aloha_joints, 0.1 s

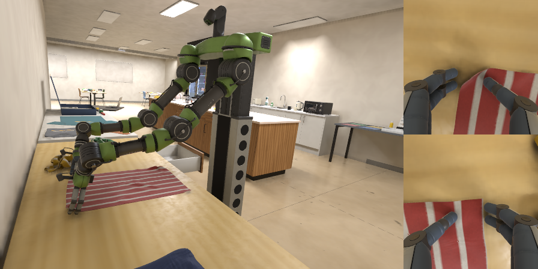R joints 4 36 50 38 -76 78, 727 -207 819, 23 -8 -97, -6 -100 6, 44, tips 0 -31 145, 12 30 146, -12 30 146. L joints -4 41 41 38 -69 76, 750 123 820, 28 6 -96, -1 -100 -7, 42, tips 0 30 145, 12 -30 147, -12 -30 147. Torso joints 647. Base. Camera 784 1032 1309, -54 -81 -21, -84 54 7
[-0.067, 0.711, 0.709, 0.671, -1.199, 1.333, 0.33, 0.000, 0.030, 0.145, 0.012, -0.030, 0.147, -0.012, -0.030, 0.147, 0.067, 0.625, 0.869, 0.659, -1.328, 1.362, 0.35, 0.000, -0.031, 0.145, 0.012, 0.030, 0.146, -0.012, 0.030, 0.146, 0.647, 0.000, 0.000, 0.000]

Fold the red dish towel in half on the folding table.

[-0.067, 0.721, 0.679, 0.676, -1.184, 1.320, 0.33, 0.000, 0.030, 0.145, 0.012, -0.029, 0.147, -0.012, -0.029, 0.147, 0.066, 0.632, 0.841, 0.661, -1.311, 1.351, 0.35, 0.000, -0.032, 0.145, 0.012, 0.030, 0.147, -0.012, 0.030, 0.146, 0.647, 0.000, 0.000, 0.000]
